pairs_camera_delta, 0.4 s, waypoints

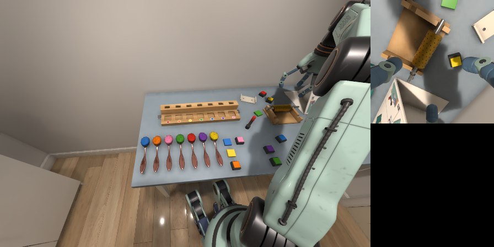R 510 -169 577, 0 61 80, -9 -79 60, 86, tips 0 -51 147, 44 25 146, -44 25 147. Base. Camera 507, 0 -60 -80

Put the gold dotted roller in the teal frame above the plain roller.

position x=+3 y=+68 z=+95 rotation rx=+0.0 ry=+0.4 rz=+0.1 grip=+1 thumb thumb_x=+0 thumb_y=+0 thumb_z=+0 index index_x=+0 index_y=+0 index_z=+0 middle middle_x=+0 middle_y=+0 middle_z=+0 | base forward=+0 left=+0 turn_left=+0.0
